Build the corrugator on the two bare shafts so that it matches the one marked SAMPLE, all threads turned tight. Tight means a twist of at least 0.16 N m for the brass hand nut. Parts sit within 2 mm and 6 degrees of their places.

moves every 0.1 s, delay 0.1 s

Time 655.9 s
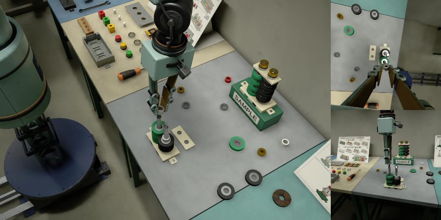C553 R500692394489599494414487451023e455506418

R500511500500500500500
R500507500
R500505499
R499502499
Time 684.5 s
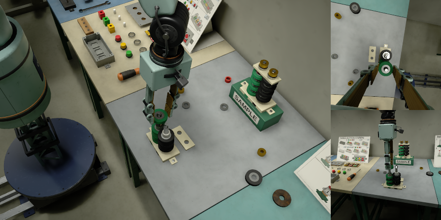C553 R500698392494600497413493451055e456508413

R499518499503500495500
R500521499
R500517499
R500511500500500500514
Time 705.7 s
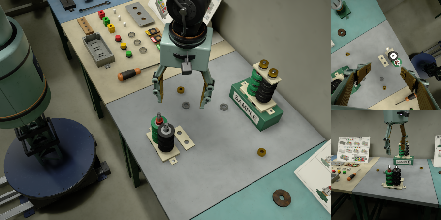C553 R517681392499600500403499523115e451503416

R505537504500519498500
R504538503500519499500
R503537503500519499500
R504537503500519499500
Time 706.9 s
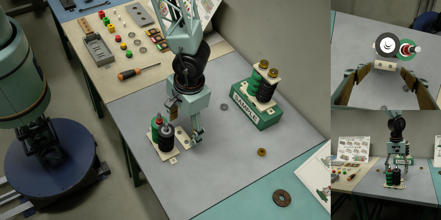C553 R521727394499600500447499585115e478533409

R501507501
R500503500
hold
hold
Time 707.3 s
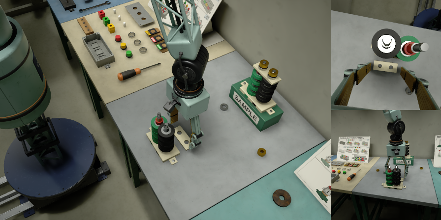C553 R521728394500600500447500585115e479535409

R500507498
R500513497
R500516497
R500513499
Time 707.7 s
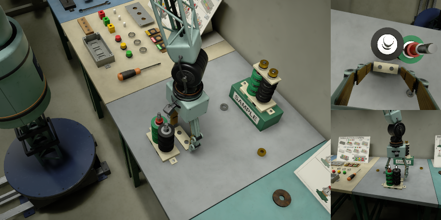C553 R521733393499600500447500585115e481538408

R500508501
hold
R500499500
R500499499500500499476
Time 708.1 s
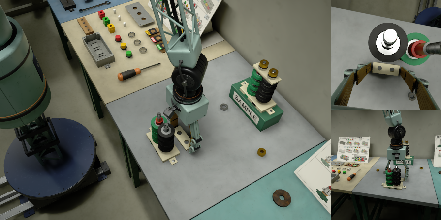C553 R521735394500600500447500585115e482540408

hold
hold
hold
hold
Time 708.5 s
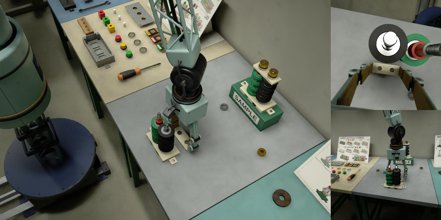C553 R521735393500600500447500585099e482539407

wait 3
R500492501
R500481500
R499465500500500502500
R497454499499501503500
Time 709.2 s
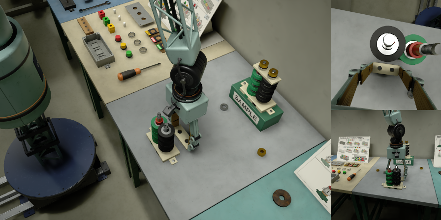C553 R521730393501600500447501585099e478534409

R495447499498501505500
R493445498498502505500
R490446496498502505500
R486447494498502505500
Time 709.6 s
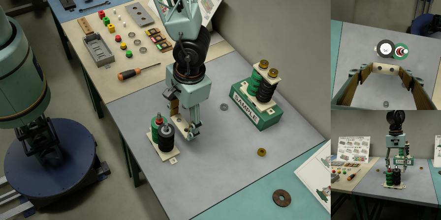C553 R519708393496600497449501586099e467518414

R480451492498501505500
R475459490498501505500
R473475490498501505500
R474491491498501504500
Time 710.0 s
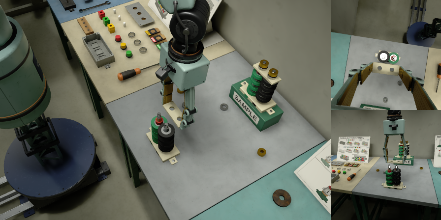C553 R510690390492600495450501587099e455506416

R482505493499501503500
R490509496
R496506498
hold
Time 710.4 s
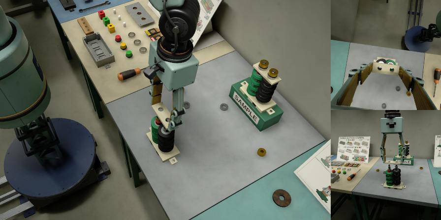C553 R504691387489599494451500587099e455507414

hold
hold
R500508500
R499515500
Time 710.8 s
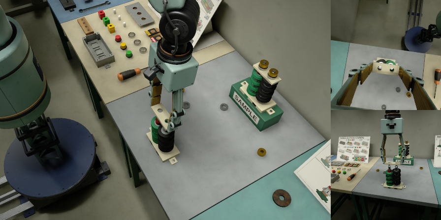C553 R503691387489599494451500587099e455507414

R499517500
R500511500
R500505500
R500504499
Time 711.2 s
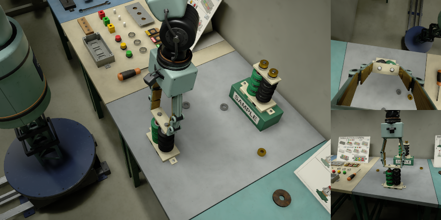C553 R503697387489599494451500587099e458510413

R498502499
R497502499
R497502499502500497500
R498503499503500495500
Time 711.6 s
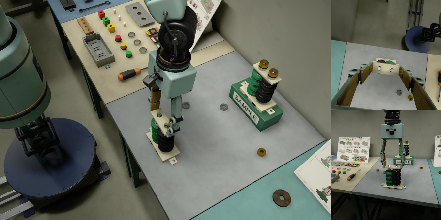C553 R503698387490599494451500587099e458510412

R499504500505500493500
R499506500504500493500
R500506499503500495500
R500505499502500498514
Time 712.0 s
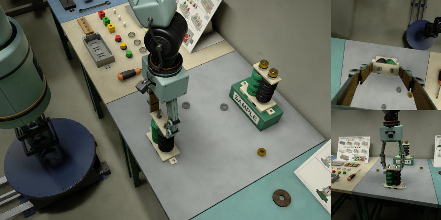C553 R502700387499600499451500587099e456510408

R501503500
hold
R500500500
hold
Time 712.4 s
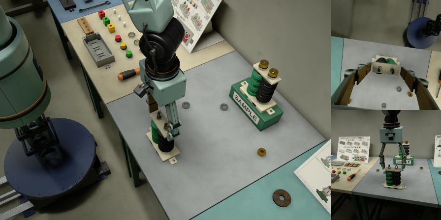C553 R502701387500600500451500587113e456510407

hold
hold
R500491500
R500481500500500500460
R499466500500500499460
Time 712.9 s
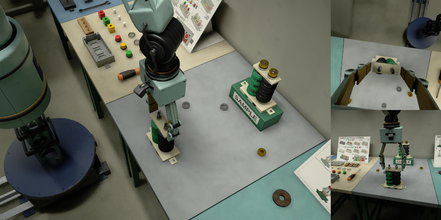C553 R502699387500600500451500587113e454508408

R500459501500500500460
R503463507500499500460
R508476515500497501460
R515496528500491501461
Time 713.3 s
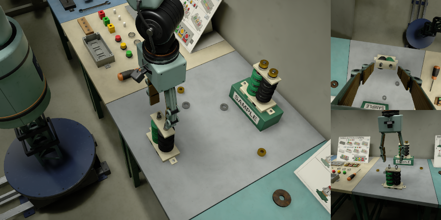C553 R503684388501600500450501587077e445499414

R520510539500486501500
R522522545500483501500
R522528544500483500500
R521532542501482499500
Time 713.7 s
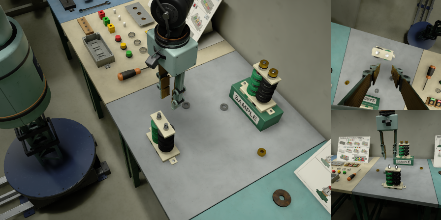C553 R511689404499600499434500575046e455504424

R520535540501482499500
R519538538501483499500
R518540536502483499500
R516543533502482499500
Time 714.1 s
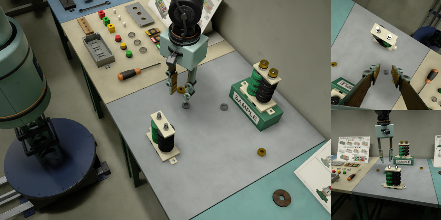C553 R519703420499600499418500557046e469515432

R515545529501483499500
R511543522501485498500
R508538515501488498500
R503528507501492498500
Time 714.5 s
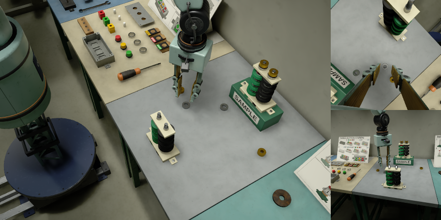C553 R525721431499600499407499536046e481529437

R501519504
R500508501
R500502500
hold
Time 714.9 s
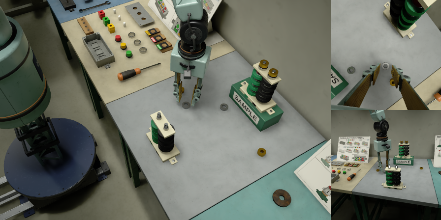C553 R525728432500600499405500532046e484533437

hold
R501507499
R501513498
R501517498
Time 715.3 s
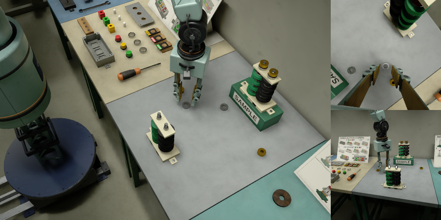C553 R525729432500600500405500532046e485535437

R500514499
R500508500
hold
hold
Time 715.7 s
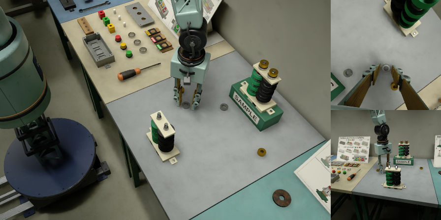C553 R526734431500600500405500532046e487538436

R499500500500500500476
hold
R500500500
hold
